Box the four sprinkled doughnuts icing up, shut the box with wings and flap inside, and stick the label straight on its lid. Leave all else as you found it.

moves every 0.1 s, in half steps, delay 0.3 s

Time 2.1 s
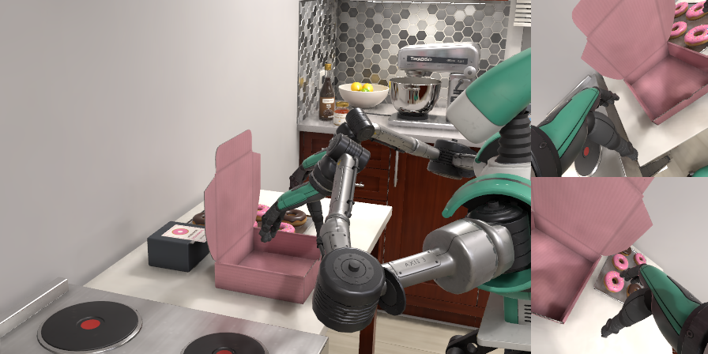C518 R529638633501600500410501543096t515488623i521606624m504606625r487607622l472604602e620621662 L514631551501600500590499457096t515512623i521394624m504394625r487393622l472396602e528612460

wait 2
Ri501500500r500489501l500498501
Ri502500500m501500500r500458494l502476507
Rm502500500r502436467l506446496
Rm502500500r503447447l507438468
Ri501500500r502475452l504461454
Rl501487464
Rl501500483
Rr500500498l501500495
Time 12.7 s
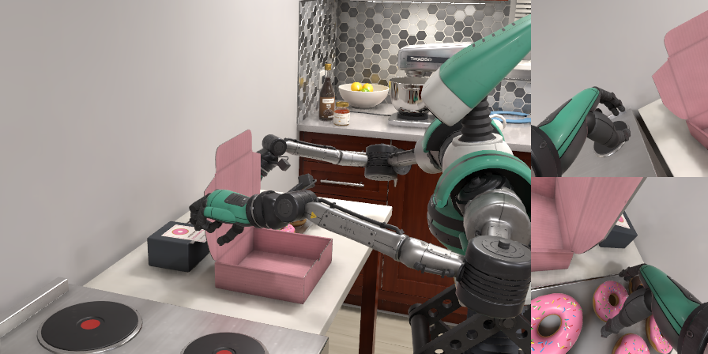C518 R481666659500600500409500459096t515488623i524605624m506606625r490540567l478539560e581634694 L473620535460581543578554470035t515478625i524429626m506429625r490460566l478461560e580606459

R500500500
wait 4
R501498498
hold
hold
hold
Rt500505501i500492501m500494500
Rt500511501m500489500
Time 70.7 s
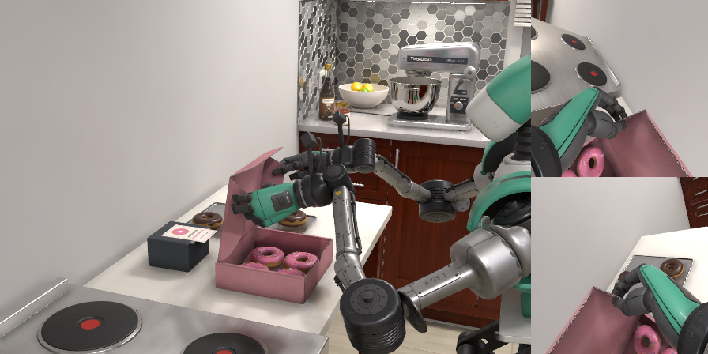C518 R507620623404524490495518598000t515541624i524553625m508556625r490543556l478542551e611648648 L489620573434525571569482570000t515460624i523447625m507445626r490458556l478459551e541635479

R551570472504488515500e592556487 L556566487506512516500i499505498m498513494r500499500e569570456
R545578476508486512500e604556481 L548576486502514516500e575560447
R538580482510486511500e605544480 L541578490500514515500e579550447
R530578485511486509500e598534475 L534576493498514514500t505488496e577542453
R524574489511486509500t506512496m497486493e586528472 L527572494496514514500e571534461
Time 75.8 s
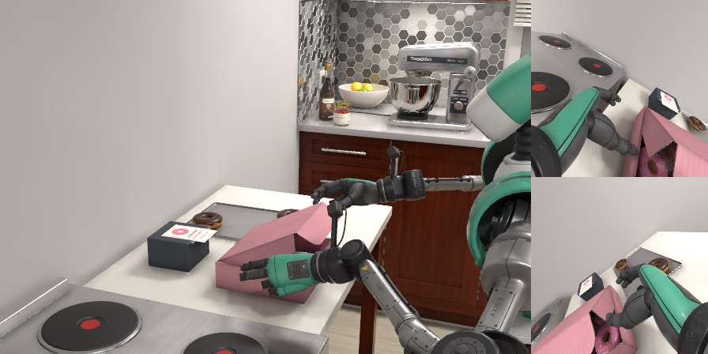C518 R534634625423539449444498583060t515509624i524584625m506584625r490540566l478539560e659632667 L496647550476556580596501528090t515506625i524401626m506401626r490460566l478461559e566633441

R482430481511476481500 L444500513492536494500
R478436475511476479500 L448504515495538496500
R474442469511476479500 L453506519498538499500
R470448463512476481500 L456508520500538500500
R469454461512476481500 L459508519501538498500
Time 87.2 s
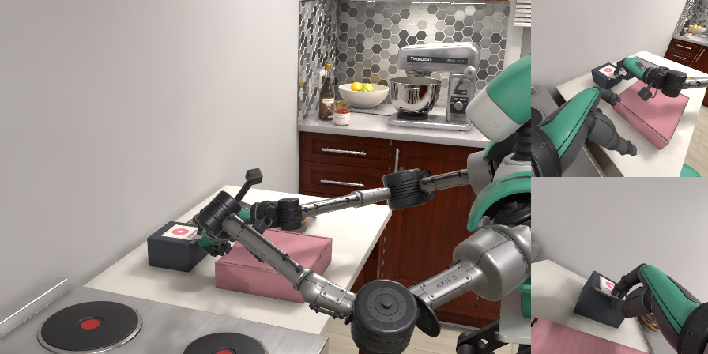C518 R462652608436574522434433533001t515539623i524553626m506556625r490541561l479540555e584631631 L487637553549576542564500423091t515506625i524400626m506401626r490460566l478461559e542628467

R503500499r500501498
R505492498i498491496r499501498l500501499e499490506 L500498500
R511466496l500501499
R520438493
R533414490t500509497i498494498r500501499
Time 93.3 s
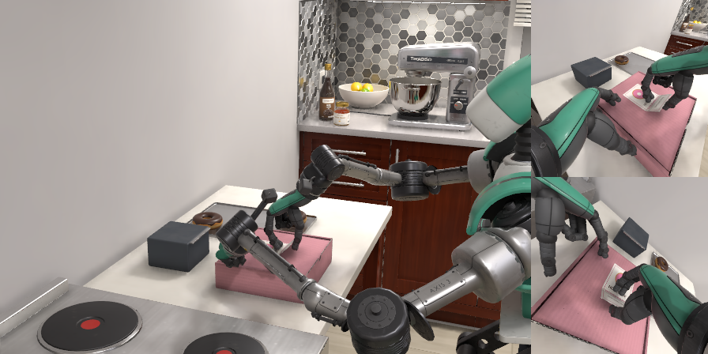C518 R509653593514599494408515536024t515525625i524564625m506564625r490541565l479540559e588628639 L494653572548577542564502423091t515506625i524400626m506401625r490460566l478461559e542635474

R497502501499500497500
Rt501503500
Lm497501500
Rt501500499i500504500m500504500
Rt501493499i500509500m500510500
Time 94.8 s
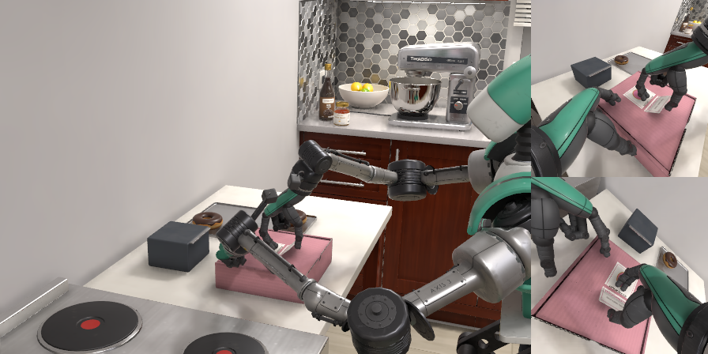C518 R509653593519598492409521536044t515517624i523576625m506576625r490540566l478539560e587628638 L494653572548577542564502423091t515506625i524400626m506400625r490460566l478461559e542635474

R536506476t500501500m500500499r500500497
R535506478t500492501i501502501m500504501r500500502l500500502
R532506481i501504501r500500502l500500502
R526506500i501504501
R518506519r500500501l500500501
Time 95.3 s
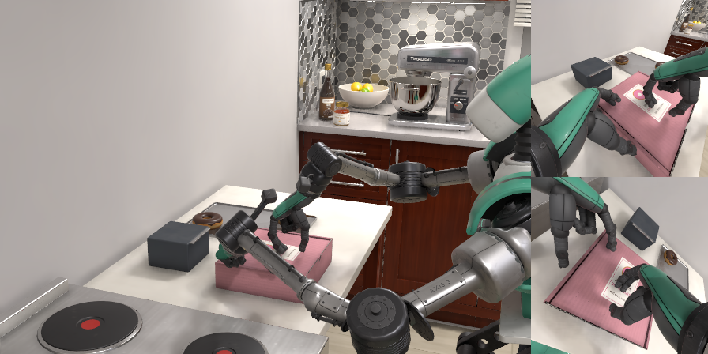C518 R515653589519598492409520536033t515525624i523573625m506573624r490540563l479540556e588630638 L494653572548577542564502423091t515506625i524400626m506400625r490460566l478461559e542635474

R514506532i500501500r500500501 Lm497502501
R509506534
R489506530
R468504523i499503501
R455502520
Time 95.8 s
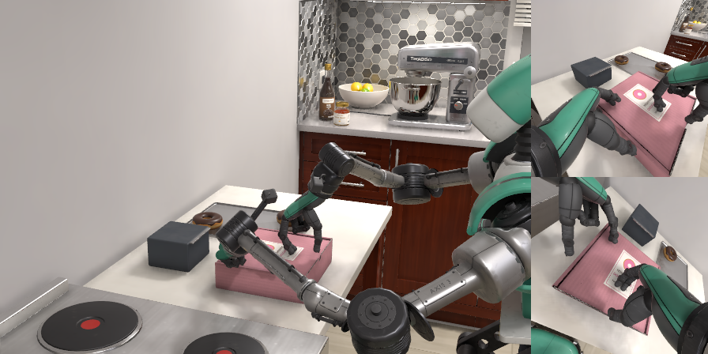C518 R521653591519598492409520536043t515518625i524576625m506576625r490540566l479539559e592632642 L494653572548577542563502423091t515506625i524400626m506400625r490460566l478461559e542635474

R451504518
R452504521i500505501
R453504519i501506501
R453504519i501507501
R451504518i501508500
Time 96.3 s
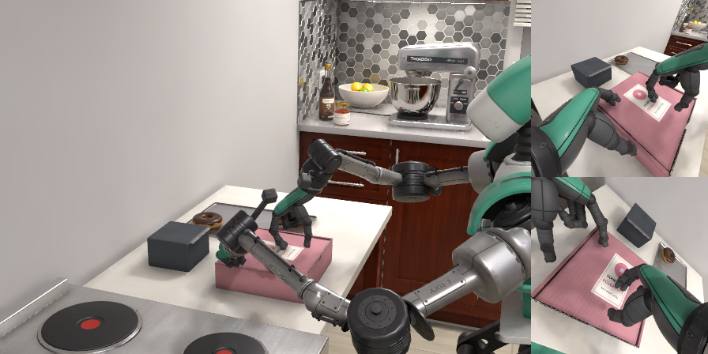C518 R513653596520598492409521536042t515517625i523573625m506576625r490540566l479539559e589629640 L494653572548577542564502423091t515506625i524400626m506400625r490460566l478461559e542635474

R452504521 Lm498503501
R454504515i501508500
R465506500
R478506480
R485506470i501506501
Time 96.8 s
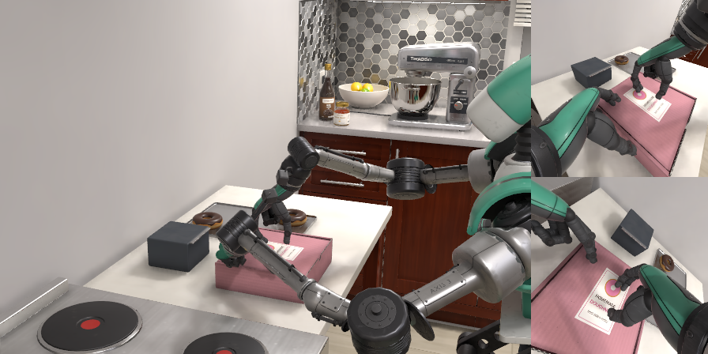C518 R500653601520598492409521536044t515517625i523576625m506576625r490540566l479539559e584625635 L494653572548577542564502423091t515506625i524400626m506400626r490460566l478461559e542635474

R490506467 Lm498502500
R513508471
R539508475i501502501
R556508476i501498500
R558510477i501490501
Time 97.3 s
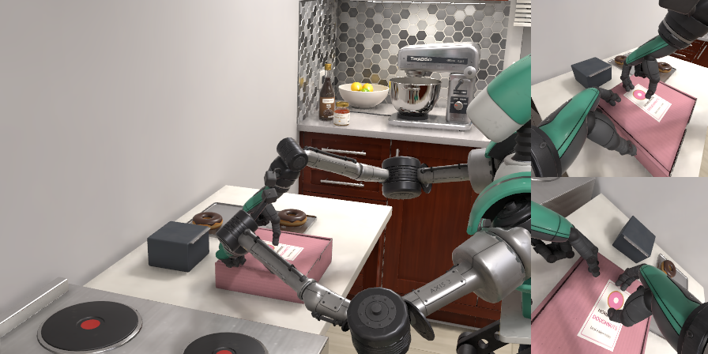C518 R497652595519598493409520536046t515517625i523580626m506576625r490540566l479539559e582624631 L494653572548577542564502423091t515506625i524400626m506401625r490460566l478461559e542635474

R540510482i500484500
Ri500482500 Lm497496501
Ri499480499 Lm497494501
Ri499480499 Lm497493501
Ri499480498 Lm496491500
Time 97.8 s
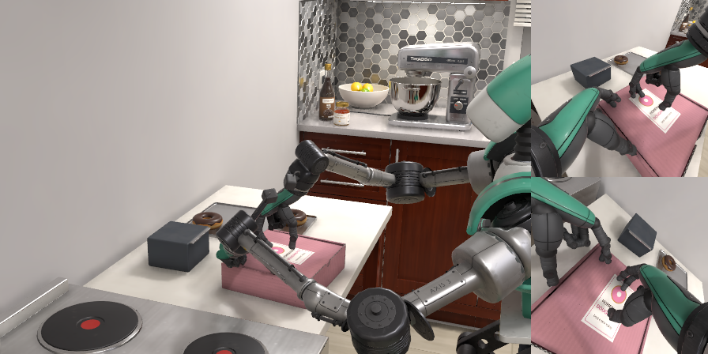C518 R507652591517598493409519537052t515517625i525592625m506576625r490540566l479539559e585629634 L494653572549577542563502423088t515506625i524400626m507407625r490460566l478461559e542635474

R505506498t500494500i499484499m500506500 Lm496490500
R505498498t500489500i499490500m500511500 L498504499m496489500
R504482500t500488500i499501501m500513500 L498496499m495491500
R508458506500498500500i499503501 L498482499m495493499
R517436516501496503500i499504500 L500468496
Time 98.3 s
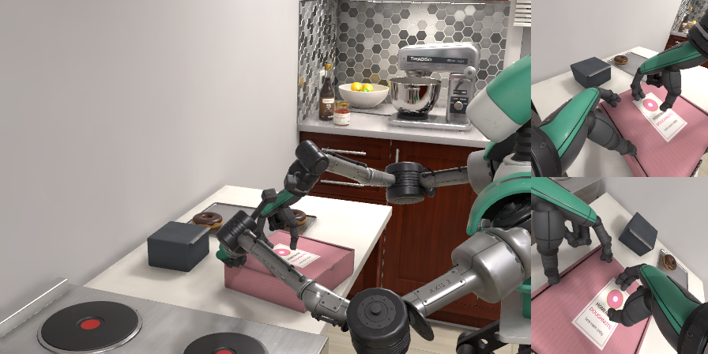C518 R507653591518598492409520536048t515515625i525577625m506579625r490540566l479539559e585628634 L494653572549577542563502422089t515506625i524400626m507403625r490460566l478461559e542635474

R541434542503494508500i499505500m500501500 L499452476m501502500
R563442562503490512500i500507499e550494571 L497446455m504505500
R575452574504488517500i500507499 L497446440
R579454575506486518500 L498450434
R579458575506486516500 L495456430
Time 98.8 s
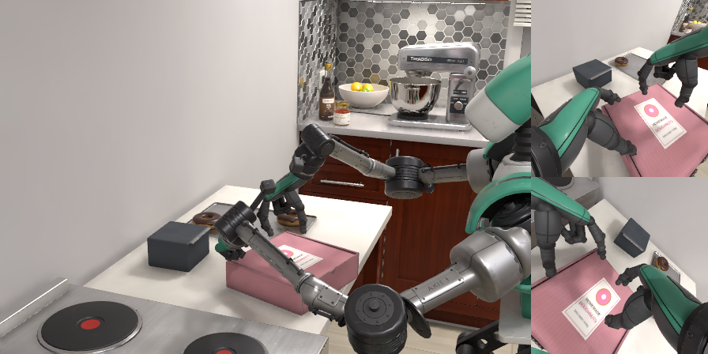C518 R513641596515599494407516534067t515505625i523583626m506590625r490540566l479539559e589625642 L493646569549577541564500423093t515506625i524400626m503396625r490460566l478461559e542632471

R576458576504486515500 L494458432m500501500
R571460572504488515500 L497462442
R564464564503490512500 L498468454
R548474547503492508500 L498478469
R530484530502494505500 L498488480
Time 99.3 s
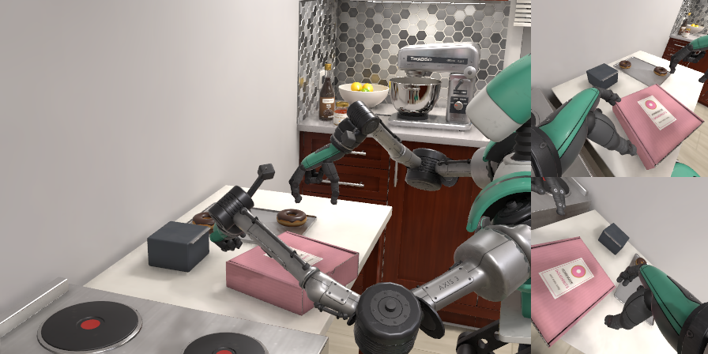C518 R531629615500600499403500523070t515504625i524589625m506590625r490540566l479539559e611626661 L492634552549577541564500423091t515506625i524400626m506400625r490460566l478461559e544627462

R513492514 L498496490
hold
R500500500
hold
R501500498
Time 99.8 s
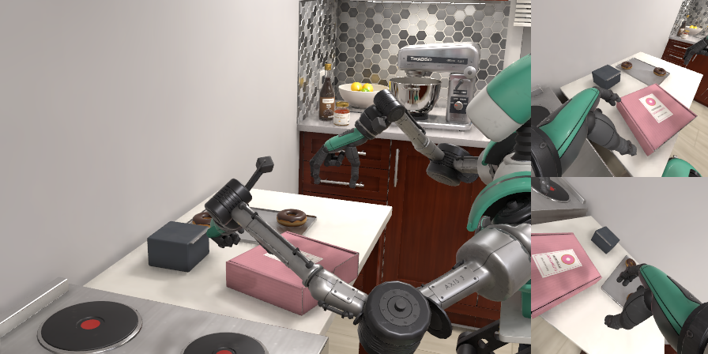C518 R540624624493600501402493517070t515504625i524589625m506590625r490540566l479539559e621625666 L492630546549577541564500423091t515506625i524400626m506401625r490460566l478461559e545625460

R499504487501502503500 L498502504
R498510473502502505500 L492508508501498498500
R497518446502502510500 L483518514504496495500
R496526422503504514500 L473526521505494493500
R494532402503504519500e457520473 L465534531507492494500
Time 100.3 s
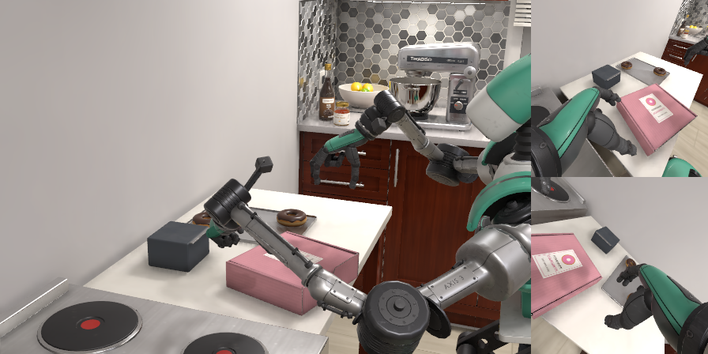C518 R540625622492600502402492518070t515504625i524589625m506590625r490540566l479539559e620626665 L491630547549577541564500423091t515506625i524400626m506401625r490460566l478461559e545626461

R494536393504504521500 L460540537508492492500e487512536
R493536390504506521500 L457548540508490491500e486512542
R495538391505506519500 L453548543510490491500e486514548
R495538389505506519500 L453550543510490491500
R495540391505504519500 L457550545510490491500
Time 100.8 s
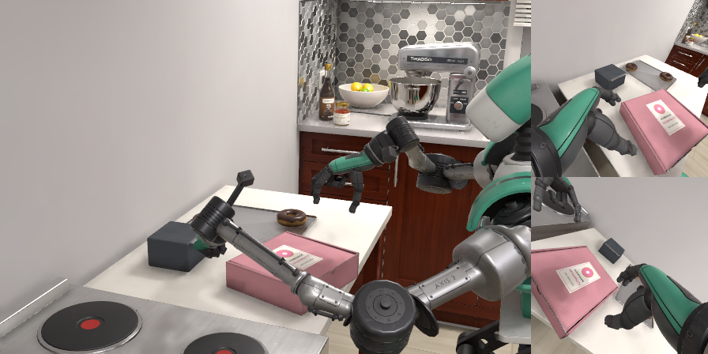C518 R538633598476597506405476522070t515504625i524589625m506590625r490540566l479539559e608631657 L482639555552570549569500427091t515506625i524400626m506401625r490460566l478461559e541629470

R491548405505504519500 L465546541508490492500
R487560425504504517500 L479546539507492494500
R485572459e497524477 L495542533503494497500
R482574492500500504500e516520503 L508538527
R478560517e524512519 L514530523
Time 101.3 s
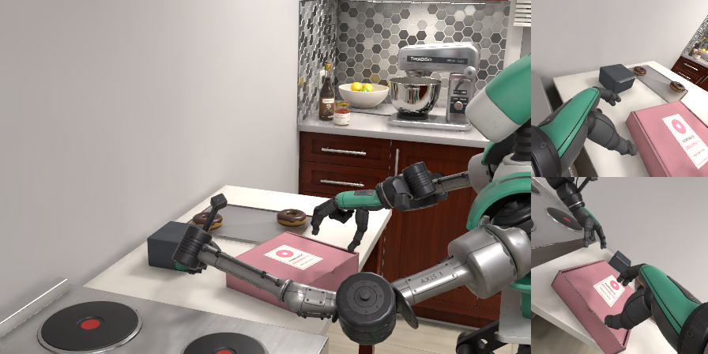C518 R534646572460591511412459524070t515504625i524589625m506590625r490540566l479539559e594638641 L472653567553562558574500433091t515506625i524400626m506401625r490460566l478461559e539632484

R475538524 L515528520500498500500
R477516529 L513522514
R479504533 L513518510
R484500537 L509512508
R487500536 L506508507
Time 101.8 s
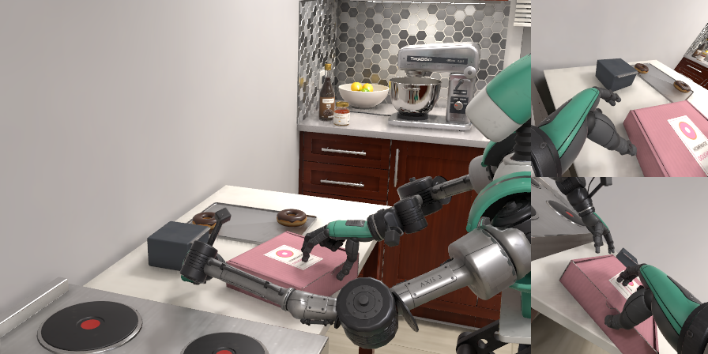C518 R529657575459591511413458524071t516504624i524589625m506590625r490540566l479539559e598641643 L475659572552561559575500434091t515506625i524400626m506401625r490460566l478461559e540637485

R487500536 L503504503
R485500535t499501500
R485498535
R485498535
R486500533t499501500e515486522
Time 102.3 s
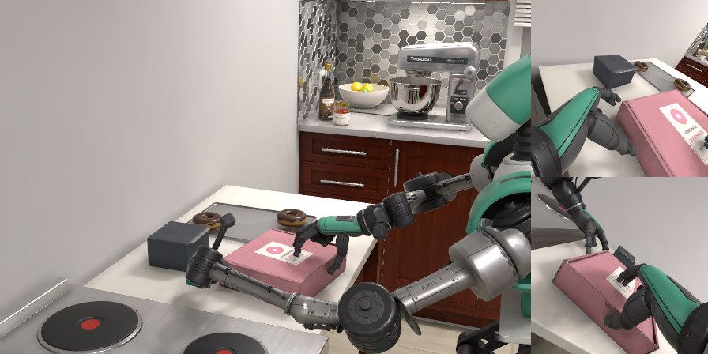C518 R525658585460591511413458524071t516504624i524589625m506590625r490540566l479539559e603639649 L477661573552561559575500434091t515506625i524400626m506401625r490460566l478461559e541638485

R487500529t499501500
R491498522
R496498514
R498498506
Li500501500
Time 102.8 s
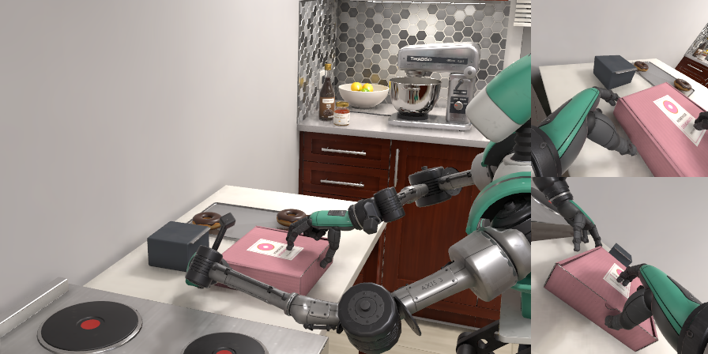C518 R522658592460591511413458524071t514504624i524589625m506590625r490540566l479539559e607637654 L477661573552561559575500434091t515506625i523400625m506401625r490460566l478461559e541638485

R500500500t500502500 Li500502500
hold
Rt500503500 Li501502500
hold
R501498498
R501496498498502495500
R502490496497504488500t501503500 Li500502501
R501484492493504482500
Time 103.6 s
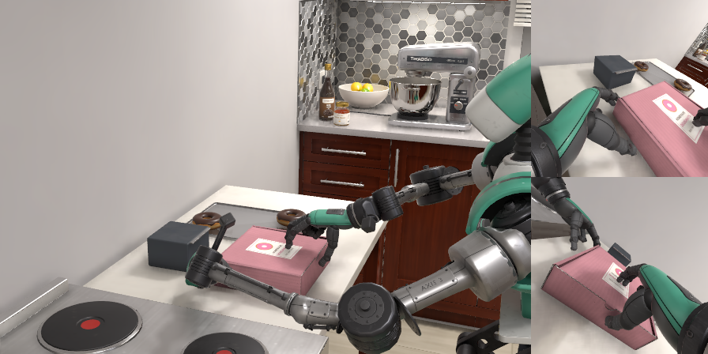C518 R522658593460591511413458524071t514504624i524589625m506590625r490540566l479539559e607637654 L477662573552561559575500434091t515506625i524400625m506401625r490460566l478461559e541638485

R502480490491506475500t501501500
R502480490491506470500t500499500
R501482492490506467500t500498500
R498486495488506467500
R496488498487506464500e470482478
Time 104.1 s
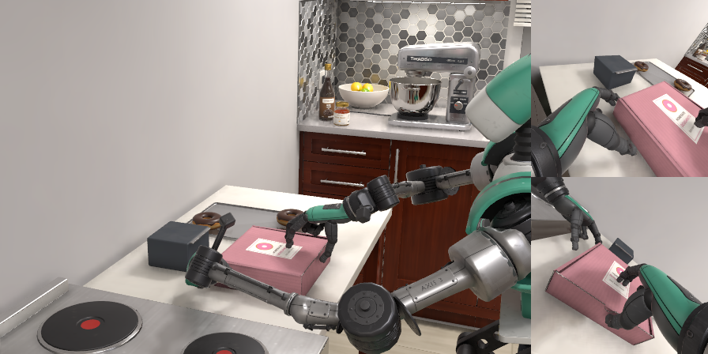C518 R523655591474596508408473530068t515506624i524589625m506590625r490540566l479539559e601635650 L477661573552561559575500434090t515506625i524401626m506401625r490460566l478461559e541638485

R496490498487504464500e472482479
R496490498489502469500e474484480
R496496498490502472500
R496494500492504477500
R497496501494502484500
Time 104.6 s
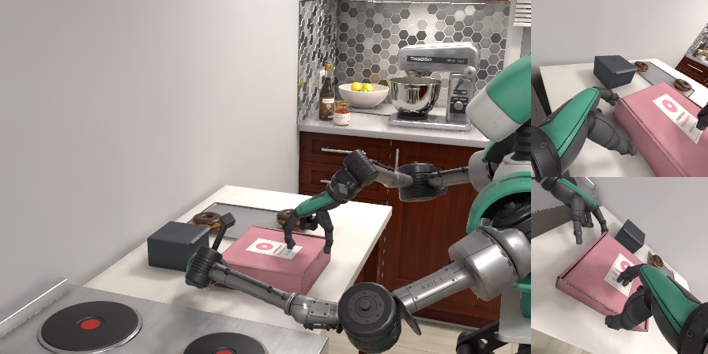C518 R523652589507600497407508535070t515505624i524589625m506590625r490540566l479539559e594631645 L477662573552561559575500434090t515506625i524401626m506401625r490460566l478461559e541638485

R499498502497502492500
hold
hold
hold
hold
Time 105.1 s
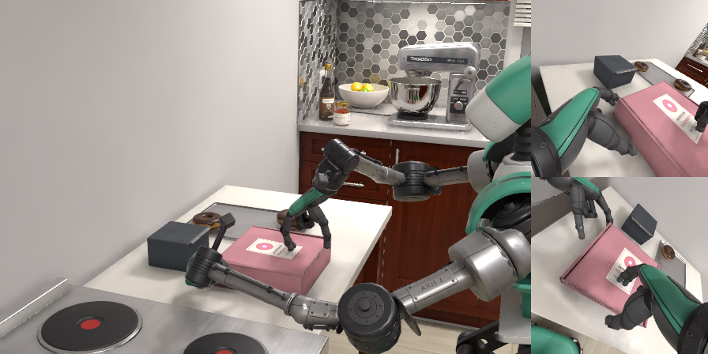C518 R523651589519598492409521537070t515505624i524589625m506590625r490540566l479539559e591630642 L477661573552561559575500434090t515506625i524401626m506401625r490460566l478461559e541638485

R501502498
R501504498
R500506500
R502506501 Li500501500
R499506502
R487504505
R474504510
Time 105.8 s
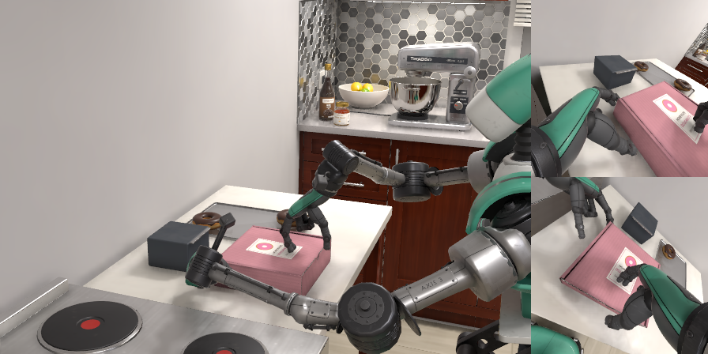C518 R523652589519598492409520537070t515505624i524589625m506590625r490540566l479539559e591631642 L477661573552561559575500434090t515506625i524401625m506401625r490460566l478461559e541638485

R464504513
R463502515
R463502515
R463502515i501504501m500503501
R463502515m501504501
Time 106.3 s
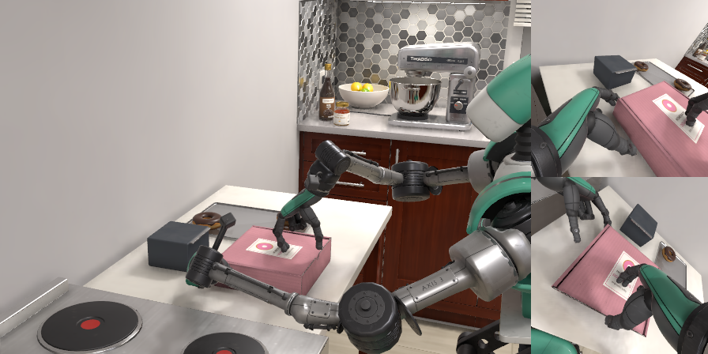C518 R516652592519598492409520536068t515505624i523587625m506587625r490540566l479539559e589629641 L477661573552561559575500434091t515506625i524401625m506401625r490460566l478461559e541638485

R462504517
R462504517i500505500
R462504517m500503500
R463504515i500505499
R466504514i500505499m500503500
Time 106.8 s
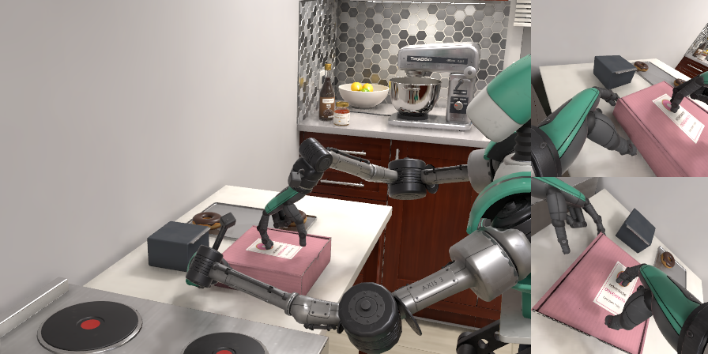C518 R507652595519598492409520536069t515504624i524587626m507589625r490540566l479539559e586627638 L477661573552561559575500434091t515506625i524400625m506401625r490460566l478461559e541638485

R476504509i500505499m500503500
Ri500504499
hold
Li501502501
R500502500
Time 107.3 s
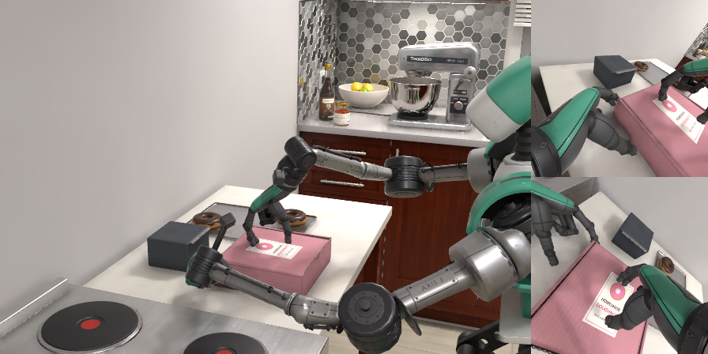C518 R501652598519598493409520537071t515504624i524591625m507590625r490540566l479539559e584625635 L477661573552561559575500434091t515506625i524401625m506401625r490460566l478461559e541638485

R500494500i500501500 L496500500
R501480503i500500501 L492498499
R506456507499498502500i500498501m499500500 L485484489
R517438516500496504500i500497500m500498500 L480468476i499499499
R538436538502494510500i500497500 L482446462
R559444560505492513500m500498500 L489434450
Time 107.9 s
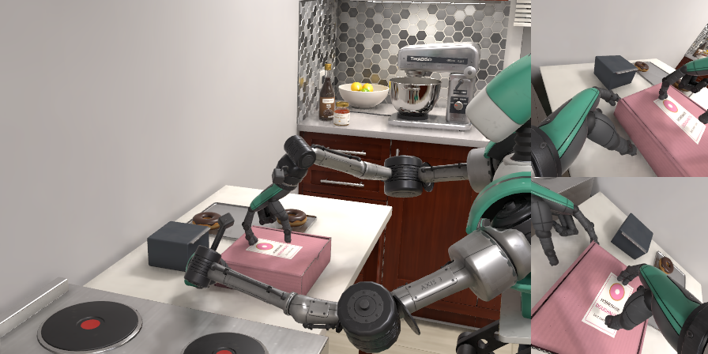C518 R501650598519598492409520537073t515504624i524593625m507592625r490540566l479539559e584623635 L475661573552561559575500434090t515506625i525402626m506401625r490460566l478461559e540637486

R572452575504490515500e568502584 L508426445
R575454578506488518500 L529432443
R577456579506488518500 L542436442e520488424
R576458576506488518500 L546438444
R570460571504488515500 L543444451
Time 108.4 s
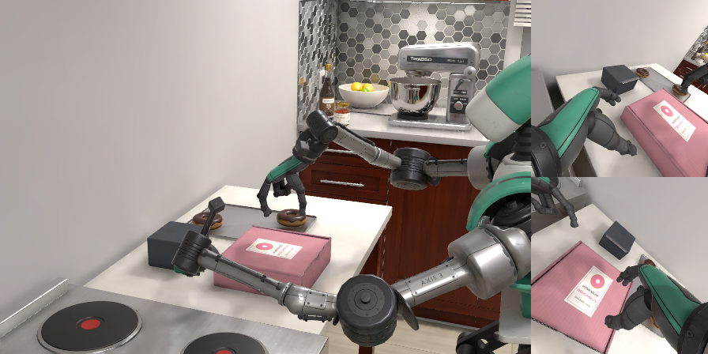C518 R513635611508600496405509531070t515504624i524589625m506589625r490540566l479539559e597622652 L474647561552562559575500434090t515506625i524401625m506401625r490460566l478461559e540632476

R562464564503490512500 L537454459
R545474548502492510500 L525468472
R529484530502496505500 L516482483
R512494514501498503500 L508490492
R503498503 L502496496
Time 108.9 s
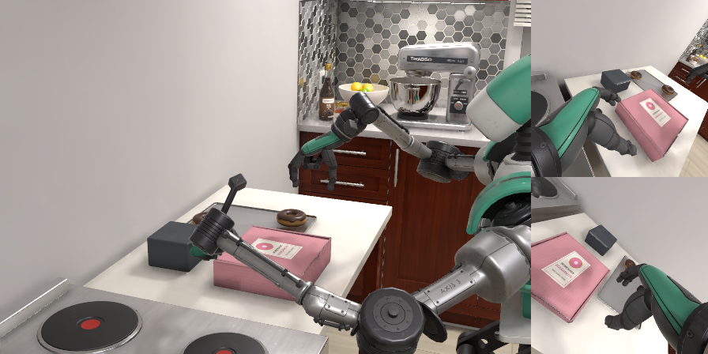C518 R530625629494600501403494522070t515504624i524589625m506589625r490540566l479539559e618622666 L484633549552562559575500434090t515506625i524401625m506401625r490460566l478461559e546629462

hold
L500500500
hold
hold
hold
